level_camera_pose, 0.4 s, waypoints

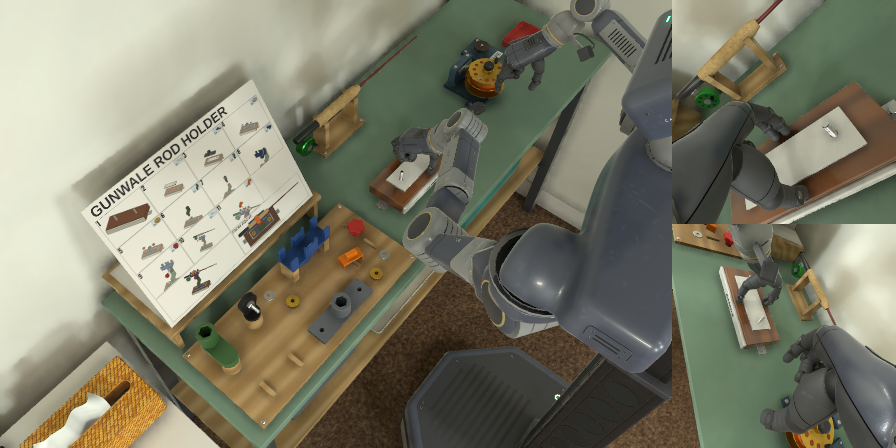R 414 1078 1091, 0 100 0, -100 0 -9, 42, tips 15 8 125, 15 86 126, 6 43 75, -10 40 66, -21 39 60. L 192 1217 983, 1 100 0, 77 -1 -64, 66, tips 16 -7 125, 24 -87 126, 6 -89 125, -10 -42 60, -22 -40 55. Base. Camera 1252, 0 83 55, 100 0 0
R604769523500600500400500491042t500500500i500500500m500500500r500500500l500500500 L548804496501600500577499436066t500500500i500500500m500500500r500500500l500500500 B500500500

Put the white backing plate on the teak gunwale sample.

R603769523500600500400500491042 L548799495501600500577499436065t499500500i499500500r500502504l501501505
